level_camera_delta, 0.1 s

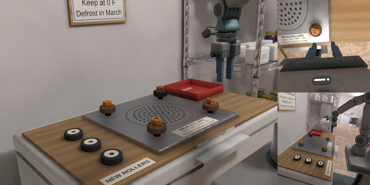R 289 226 955, 0 100 0, 75 0 66, 46. Camera 381, -1 27 96, 100 4 0

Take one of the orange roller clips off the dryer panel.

R470530499500500500500
